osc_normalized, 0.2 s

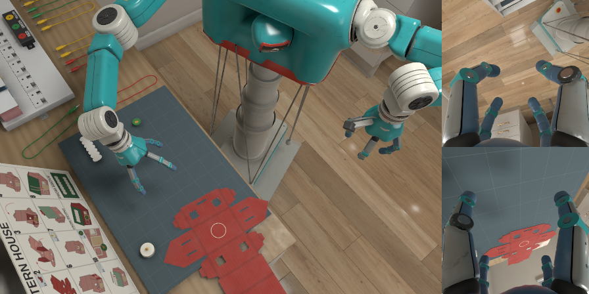R 567 -80 98, -14 45 -88, -26 85 47, 126, tips 0 -73 123, 72 0 123, 0 72 123, -72 0 123. L 300 379 271, 0 0 -100, 0 -100 0, 69, tips 0 45 123, 37 0 123, 0 -37 123, -37 0 123. Base. Camera 848 269 1017, -42 -21 -88, -51 86 4

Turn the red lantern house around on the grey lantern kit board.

[0.011, -0.007, -0.012, 0.003, 0.003, 0.006, -1.00, 0.000, 0.000, 0.000, 0.000, 0.000, 0.000, 0.000, 0.000, 0.000, 0.000, 0.000, 0.000, 0.000, 0.000, 0.000, 0.000, 0.000, 0.000, -0.22, 0.000, -0.008, -0.001, 0.005, 0.000, 0.000, 0.000, 0.001, 0.000, 0.001, 0.000, 0.000, 0.000, 0.000, 0.000]
